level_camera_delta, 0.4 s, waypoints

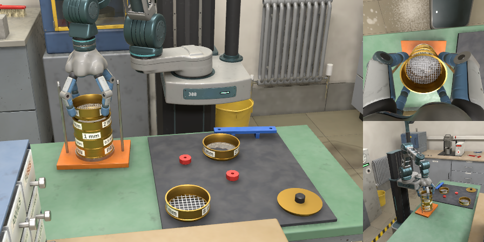R -255 536 1182, 0 100 0, 75 0 -67, 101, tips 0 -60 157, 60 0 158, 0 60 158, -60 0 158. Base. Camera 707, 0 45 89, 100 0 0

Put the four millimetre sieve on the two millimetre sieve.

R500509500500500500485t500515498i474500496m500474496r525500496 B500500499
